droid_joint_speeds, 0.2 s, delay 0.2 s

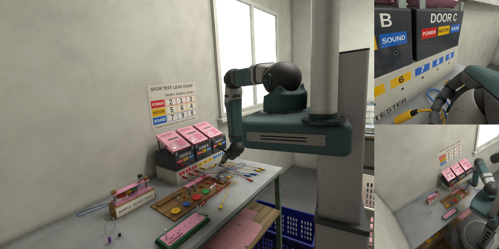R joints 41 79 104 -55 49, 482 -325 41, 58 9 -81, 20 -98 3, 0, tips 18 36 106, 20 49 107, 6 44 68. Torso joints 824. Camera -76 733 527, 58 -79 -18, -81 -57 -10

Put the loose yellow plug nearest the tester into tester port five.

[0.04, 0.19, -0.17, -0.01, 0.00, 1.00, 0.000, 0.000, 0.000, 0.000, 0.000, 0.000, 0.000, 0.000, 0.007, 0.000]
